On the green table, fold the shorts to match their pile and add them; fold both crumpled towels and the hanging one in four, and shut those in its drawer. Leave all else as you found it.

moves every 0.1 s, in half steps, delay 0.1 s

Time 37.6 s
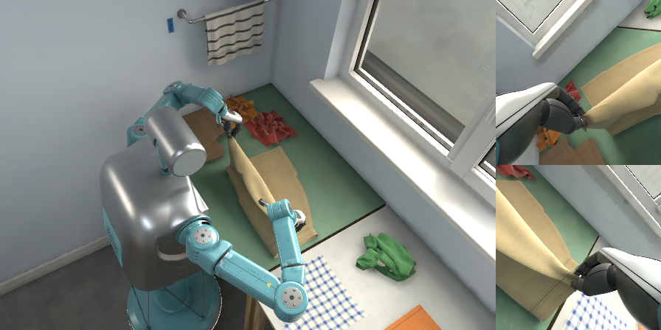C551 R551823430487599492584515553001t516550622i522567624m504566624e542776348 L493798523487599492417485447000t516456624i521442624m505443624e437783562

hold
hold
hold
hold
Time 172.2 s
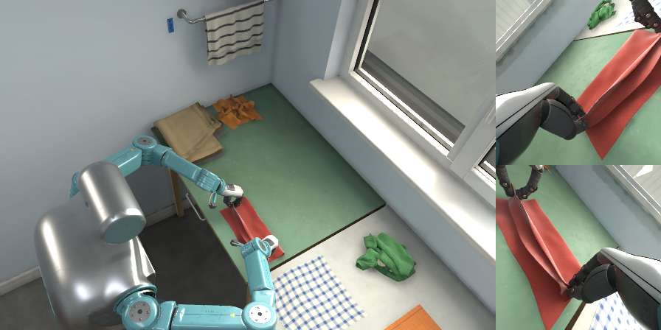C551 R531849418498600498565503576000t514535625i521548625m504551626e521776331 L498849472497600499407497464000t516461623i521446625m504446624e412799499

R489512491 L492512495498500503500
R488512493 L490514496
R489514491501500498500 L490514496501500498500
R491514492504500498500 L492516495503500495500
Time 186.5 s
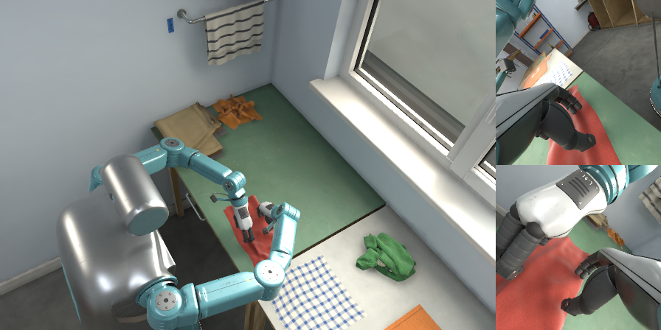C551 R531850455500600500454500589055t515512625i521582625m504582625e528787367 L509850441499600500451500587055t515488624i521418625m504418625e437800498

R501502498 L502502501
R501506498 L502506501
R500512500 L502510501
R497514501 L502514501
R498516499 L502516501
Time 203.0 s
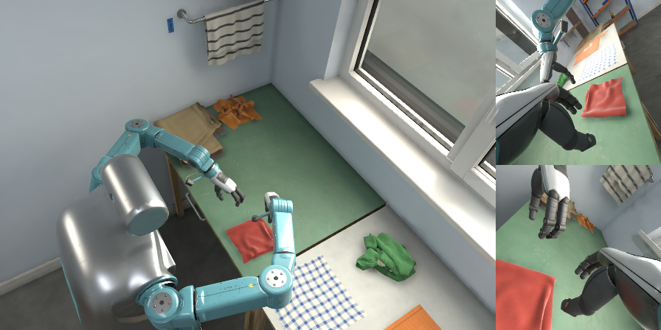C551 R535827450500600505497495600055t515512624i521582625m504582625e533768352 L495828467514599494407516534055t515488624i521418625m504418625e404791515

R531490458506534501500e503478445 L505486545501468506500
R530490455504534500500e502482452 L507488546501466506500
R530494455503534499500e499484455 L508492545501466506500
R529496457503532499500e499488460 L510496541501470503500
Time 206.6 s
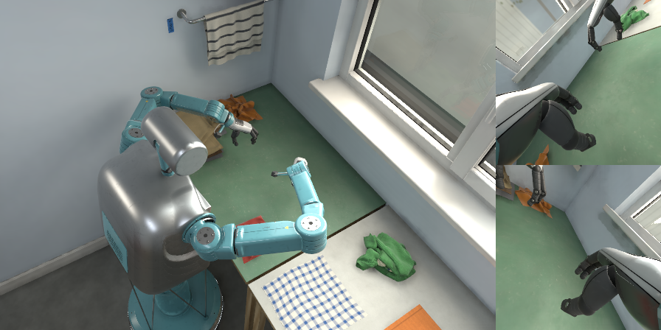C551 R562825493503599510530490595055t515512624i521582625m504582625e559764394 L508825537510599501402510484055t515488624i521418625m504418625e412789559

L502500527500494500500t500508500i500492500m500492500
L502500540500492500500t500513500i500487500m500487500
L502502550499490502500t500515500i500486500m500485500
L504504558500488503500t500510500
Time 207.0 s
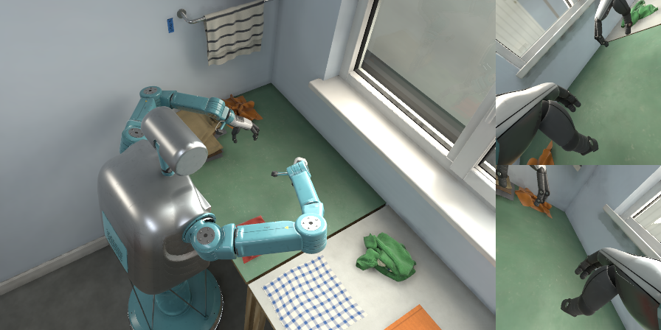C551 R562825493503599510530490595055t515512624i521582625m504582625e559764395 L509825545509600501403509479080t515501625i521405626m504406625e411789560

L504504561502486501500
L504502561502486501500i500499500
L503504562499486502500
L501504561499488502500
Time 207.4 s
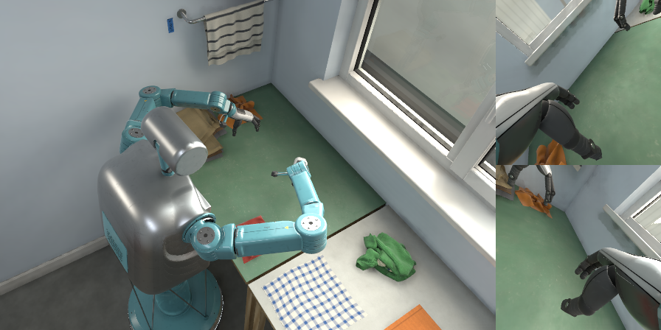C551 R562825493503599510530490595055t515512624i521582625m504582625e559764395 L509826558508600502405508469089t515505624i521401625m504401625e411788560

L501506561500488503500
L499506560500488503500
L498508559500488503500
L496508558502488501500
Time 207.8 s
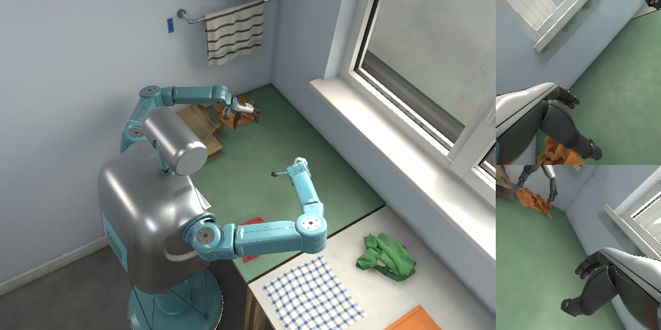C551 R562825493503599510530490595055t515512624i521582625m504582625e559764395 L509827571505600502408506461089t515505624i521401625m504401625e411788560

L498510556499488502500
L496512558499488502500
L495514562500488503500e510494500
L493516565500486503500
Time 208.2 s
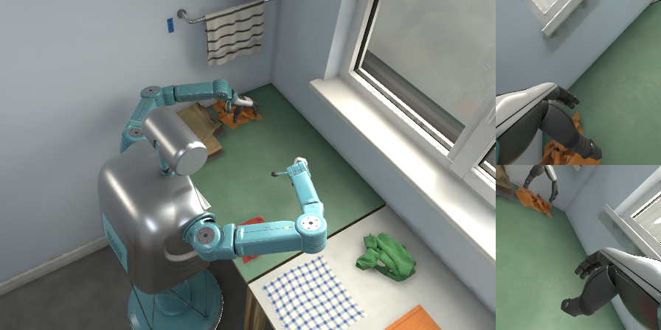C551 R562825493503599510530490595055t515512624i521582625m504582625e559764395 L508829583504600502412504453089t515505624i521401625m504401625e413788560

L492520567498486503500
L491528564498486503500
L491532558499488504500
L492534547500492503500
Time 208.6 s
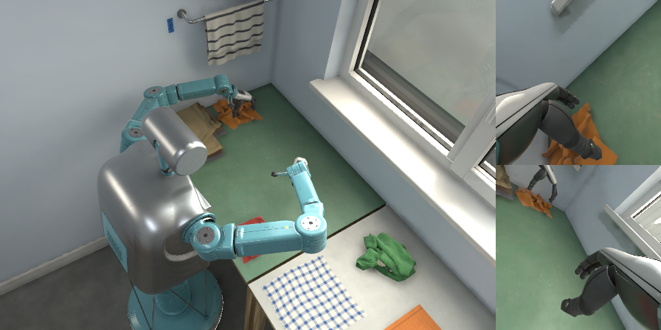C551 R562825493503599510530490595055t515512624i521582625m504582625e559764395 L506835597501600500417501445089t515505624i521401625m504401625e416789559

L495536534499494502500
L496546522
L497554510
L499556504
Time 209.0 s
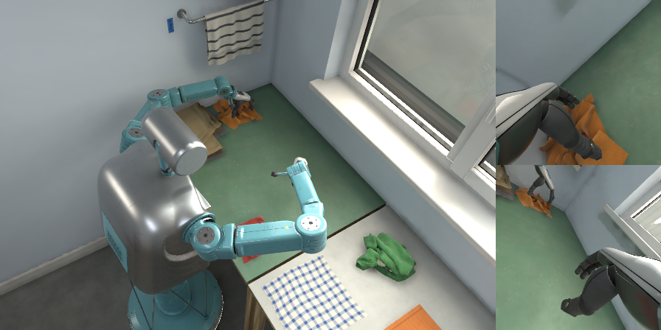C551 R562825493503599510530490595055t515512624i521582625m504582625e559763395 L505844602500600499418499442089t515505624i521401625m504401625e419793558

L500552503
L500542500
L501532498
L500516500
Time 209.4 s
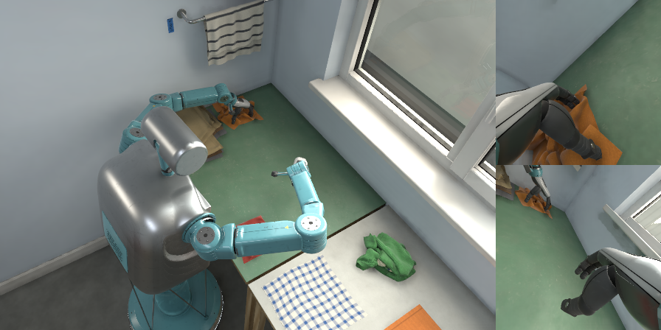C551 R562825493503599510530490595055t515512624i521582625m504582625e559763395 L505853602500600500418500443089t515505624i521401625m504401625e420796557

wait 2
Lm501500500
L501502498
L509502492
L518502483
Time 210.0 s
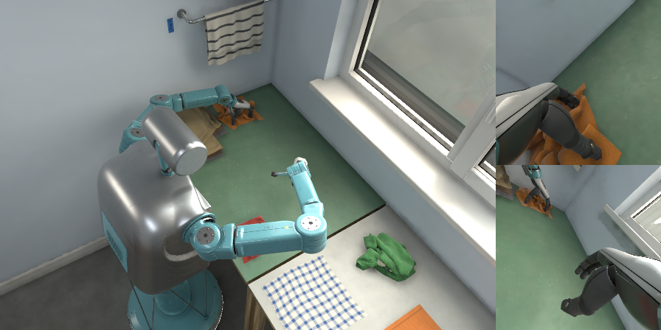C551 R562825493503599510530490595055t515512624i521582625m504582625e559763395 L505854602500600500418500442089t515505624i521401625m504401625e420797557

L527502475
L533502470500502500500e520498497
L537502465
L539502462
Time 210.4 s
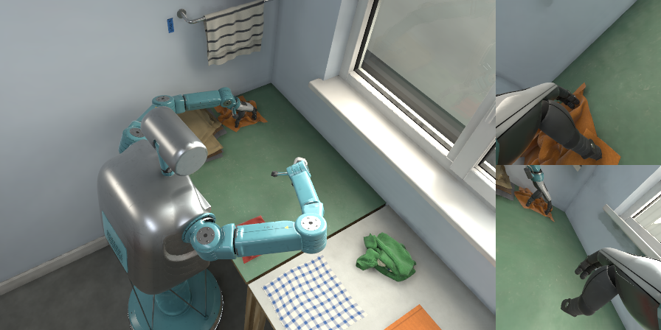C551 R562825493503599510530490595055t515512624i521582625m504582625e559764395 L511854596501600500418501443089t515505624i521401625m504401625e424797556

L540502458
L536502457499502502500m500500501
L533502457
L531502456500502500500
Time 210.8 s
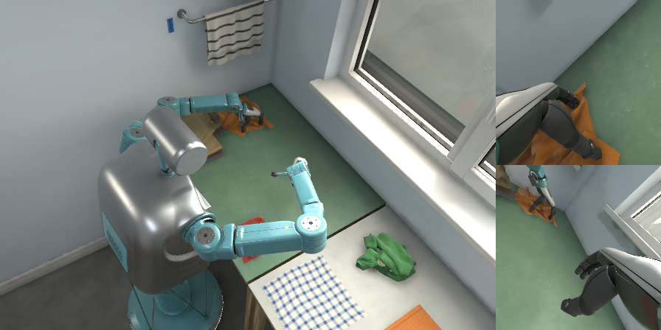C551 R562825493503599510530490595055t515512624i521582625m504582625e559764395 L519854588500600500417500443090t515505624i521401625m504400625e429798554

L531502453m500501500
L529502452
L526502452499502502500m500502500
L526502452e520498493
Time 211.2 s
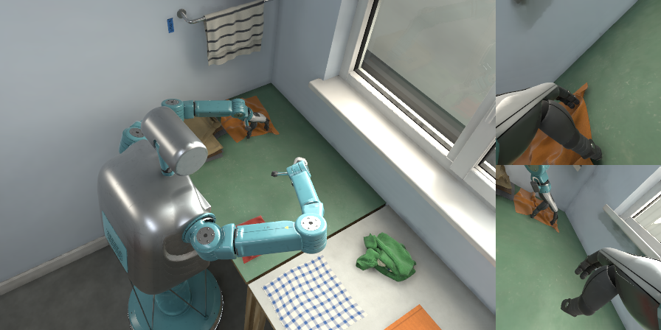C551 R562825493503599510530490595055t515512624i521582625m504582625e559764395 L525854578501600500417501444089t515505624i521401625m504400625e433799553

L526502452m501501500
L526502452
L528502451500502500500
L526502452
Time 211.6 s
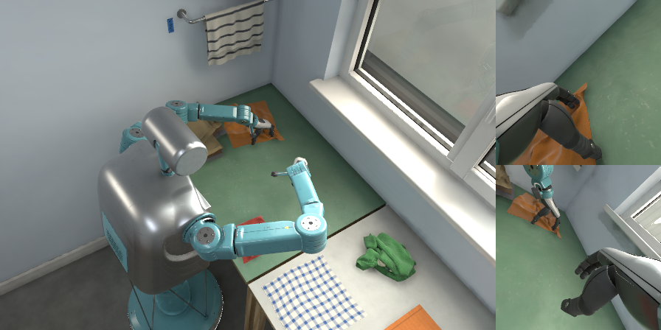C551 R562825493503599510530490595055t515512624i521582625m504582625e559764395 L531854568500600500417501444089t515505624i521401625m504401625e438800551

L525502451
L523502450499502502500i501499500
L522502449
L522502449
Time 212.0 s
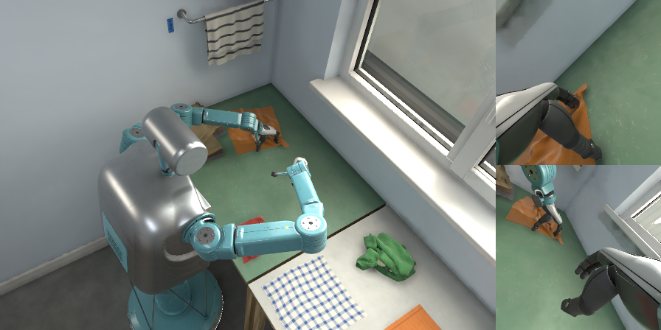C551 R562825493503599510530490595055t515512624i521582625m504582625e559764395 L536854558500600500416501445089t515505624i521401625m504401625e443801548

L522502449
L520502447e524500485
L518502446500502500500
L517502448
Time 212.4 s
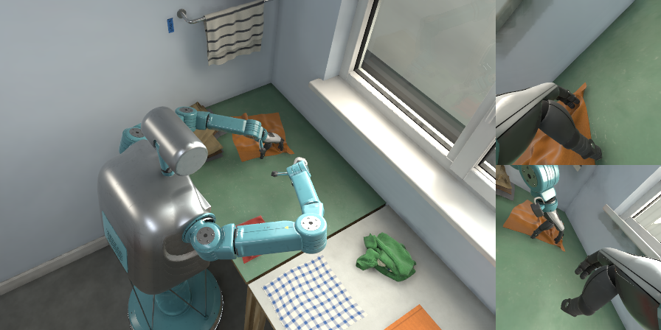C551 R562825493503599510530490595055t515512624i521582625m504582625e559764395 L541854547500600500416501446090t515505624i522400625m504401625e448802545

L514502448i499500500
L511502453
L509502462i499501500
L506502472i500501500m500502501
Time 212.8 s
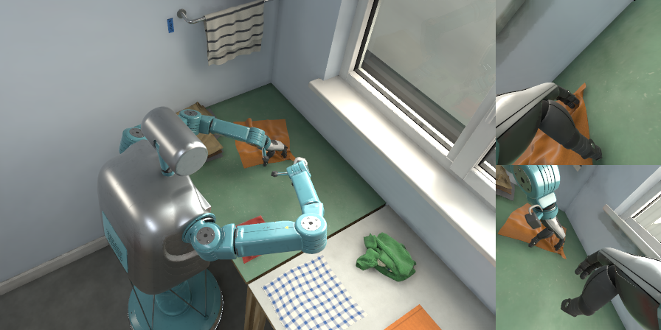C551 R562825493503599510530490595055t515512624i521582625m504582625e559764395 L544854537501600501416501446090t515505624i521401625m504401625e452803541

L504502485
hold
L500502500
hold
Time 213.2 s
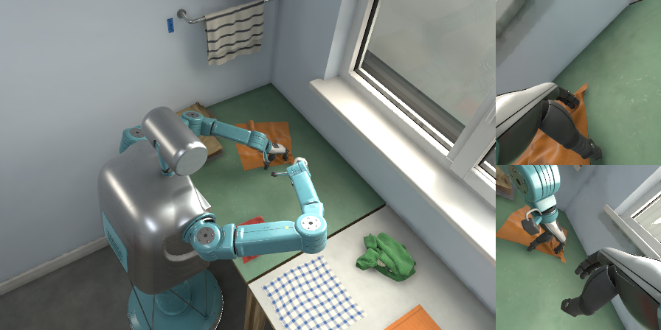C551 R562825493503599510530490595055t515512624i521582625m504582625e559764395 L544854534501600501416501446089t515505624i521402626m504401626e452803540

Rt500502500m500499500 Lm500501500
R498502499500502500500t500504500i500499500 L499492502t500494500i500506500m500506500
R494502498500506500500t500508500i500496500m500498500 L499478504t500489500i500511500m500511500
R488504496497510500500t500502500i500499500m500499500 L500462510t500489500i500511500m500511500
R484506495496514502500t500505500i500496500m500497500 L496450515t500490500i500511500m500512500
R480508500496518502500t500497500i501500500m500499500 L490454523499502502500t500490500i500509500m500510500e490472520
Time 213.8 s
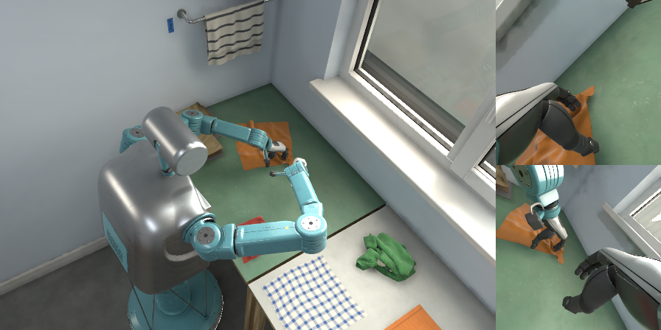C551 R560825493503600508535491593048t515517624i521580625m504580625e559764395 L544848535500600501416501446067t515495625i521413626m504412626e452800542

R474510505497520500500 L485466529500504500500t500497500i500502500m500501500e482476524
R469512511497520500500i500501500 L480474540500506500500t500501500i500501500m500502500
R464514518497520500500 L472478549500510500500t500497500i500502500m500502500
R461516525496522502500 L465480559500514500500t500497500
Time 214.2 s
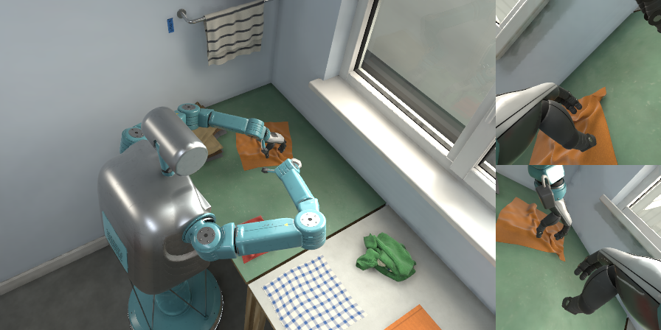C551 R554828494503600506549493587050t515515624i521579625m504579625e558765401 L540841542500600500414500449057t515490625i521418626m504418626e446796548

R456516532498522503500 L460484565500516500500t500496500
R455516536499520502500e485504566 L459486570500516500500t500497499i500503499m500502499
R455518539497520500500e480506573 L458490571499516502500t500492499i500506499m500504499
R456518542497522500500e476510575 L458492571499516502500t500499500i500499500m500500499
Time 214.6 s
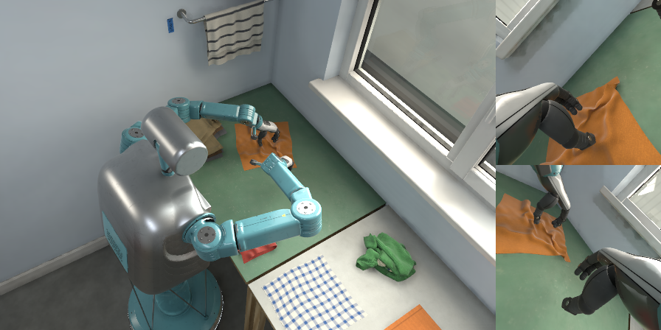C551 R545831500503600504561496579050t515514624i521579625m504579625e555766415 L532838556500600501409500460048t515485624i521422625m504421625e436794554

R457520543499522502500e473512572 L459496567500516500500t500502500m500499500
R459520544499522502500 L459498567500514500500
R458518548499524502500 L459502567500514500500
R455516556499526502500 L457504570500514500500
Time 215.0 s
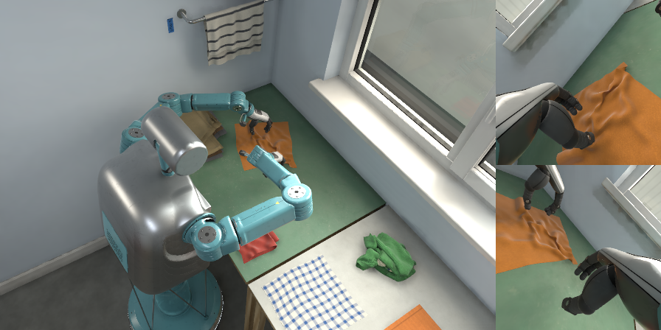C551 R536835510502600502574497567050t515514624i521579625m504579625e548769430 L523837570500600500405500470049t515485624i521421625m504421625e427793557

R451516561499526502500 L454508573500514500500
R450516565499526502500 L455512576500512500500
R450518565500526500500e429546574 L455516572500512500500
R455520559500524500500e431556558 L461520564500512500500
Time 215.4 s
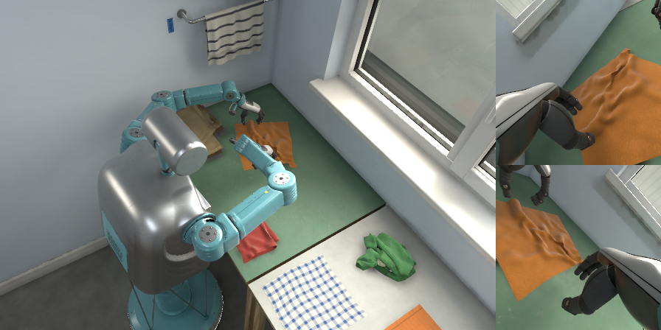C551 R525839523501600500586499552050t515514624i521579625m504579625e534776447 L513839585500600500402500479050t515486624i521421625m504421625e422793558

R464526548500520500500e434554547 L467522553500510500500
R476530532500512500500e450546530 L478526536
R487534517502506501500e470544513 L488532519
R495536506e484544501 L498534506
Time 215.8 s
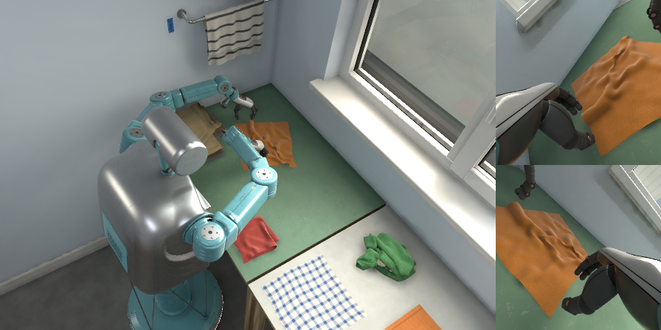C551 R518844531500600499591500541050t515514624i521579625m504579625e523787454 L507844595500600500401500485050t515486624i521421625m504421625e422794557

R499536502e490542497 L502536501
R500528500e494530498 L500528500
Re498514499
L500502500500502500500
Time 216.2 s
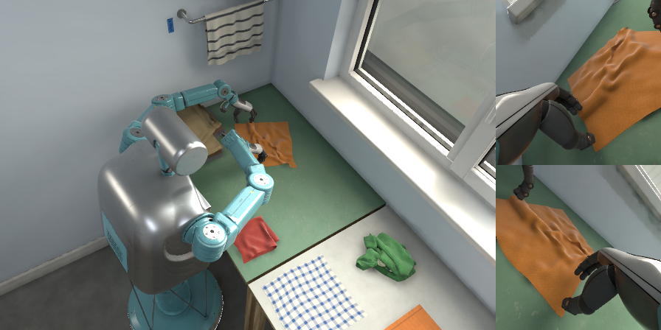C551 R518851532499600500592500540050t515514624i521579625m504579625e522793453 L507851595500600500401500485050t515486624i521421625m504421625e422797556

hold
hold
R500502500 L501500496500502500500
R499502502 L500502490500506500500
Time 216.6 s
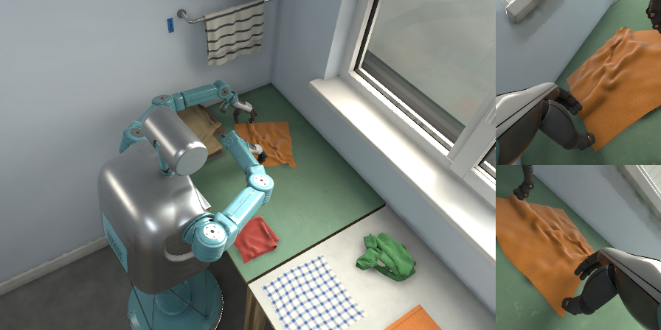C551 R518851532500600500592500540050t515514624i521579625m504579625e522793453 L507851595500600500401500486050t515486624i521421625m504421625e423797556

R499506502 L500506487500508500500
R496510502 L498510489500508500500
R497512500 L500512493
R500514500 L500514497
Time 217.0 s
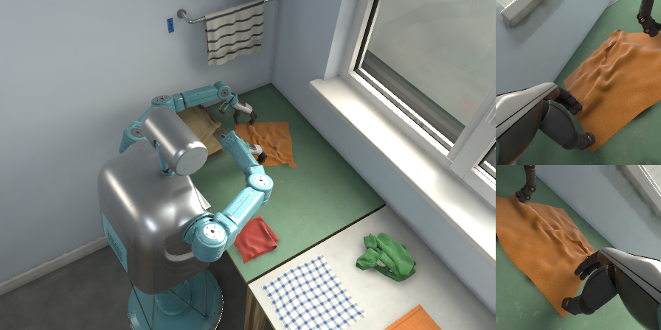C551 R518852532500600500592500540050t515514624i521579625m504579625e521794454 L507852593500600500400500491050t515486624i521421625m504421625e422798556

R500514500 L500514500
R500510500 L500510500
R500506500e496510499 L501506498
Re496510499
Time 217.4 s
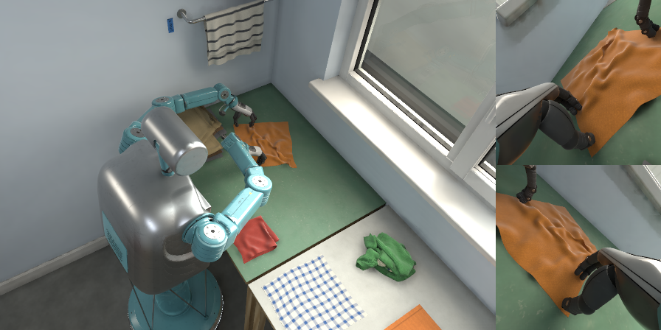C551 R518854532500600500592500540050t515514624i521579625m504579625e520795453 L507854593500600500400500491050t515486624i521421625m504421625e423798556

Li501500500
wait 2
Lt500499501
Rt500505500i500495500m500495500 Lt500495500i500505500m500504500
hold
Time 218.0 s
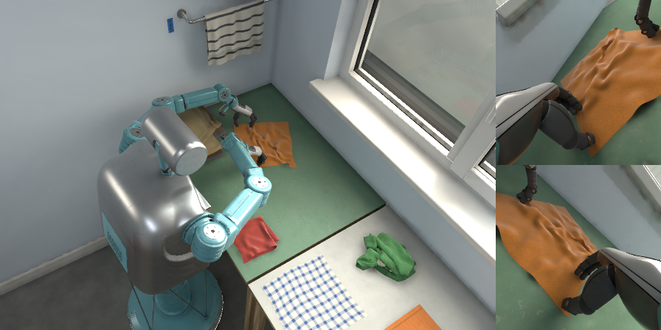C551 R518854532500600500592500540049t515515624i521579625m504579625e520796453 L507854593500600500400500491049t515486625i522422625m504422625e423798556

Rt500505500i500495500 Lt500495500i500505500m500505500
Rt500505500i500495500m500496500 Lt500496500i500505500m500504500
Rm500496500 Lt500496500i500505500m500504500
Rt500504500i500496500m500496500 Lt500496500i500505500m500504500
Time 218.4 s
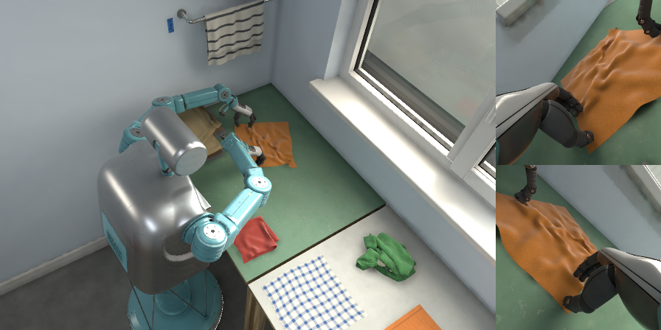C551 R517854532500600500591500540039t515519624i521572625m504573625e520796453 L507854593500600500400500491039t515481624i521428625m504427625e423798556

Rt500504500i500496500m500496500 Lt500495500i500505500m500504500
Rt500505500i500496500m500496500 Lt500495500i500505500m500504500
Ri500496500m500496500 Lt500495500i500505500m500504500
Rt501505500i500496500m500496500 Lt500495500i500506500m500504501
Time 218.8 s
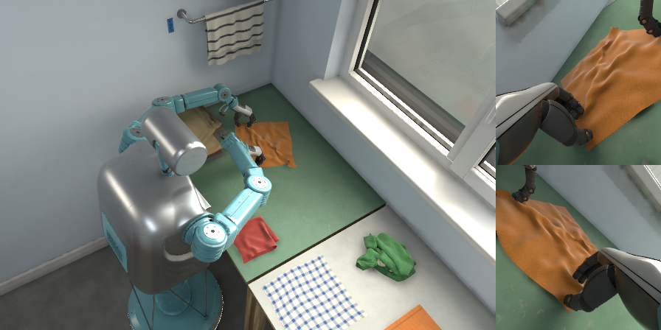C551 R517854532500600500591500540032t515521624i521568625m504568625e520796453 L507854593500600500400500491030t515478625i521434626m504432625e423798556

Rt501505500i500495500m500496500 Lt500495500i500506500m500504501
Rt501505500i500495500m500496501 Lt500494500i500506500m500505500
Rt500506500i500495500m500496501 Lt501494500i500506500m500506500
Rt500506500i500495500m500495500 Lt500494500i500507500m500506500
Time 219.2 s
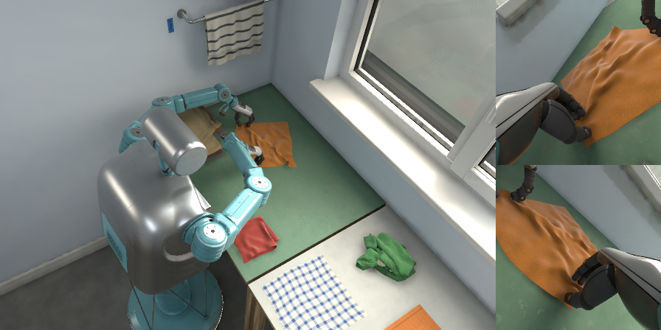C551 R517854532500600500591500540022t515525625i521562625m504563625e520796453 L507854593500600500400500491019t515473625i521440626m504438626e423798556

Rt500506500i500495500m500495500 Lt500494500i500507500m500506500
Rt500506500i500495500m500495500 Lt500494499i500507499m500506499
Rt500506500i500495500m500495500 Lt500494500i500508499m500506500
Rt500507500i500495500m500495500 Lt500494500i500507499m500505500
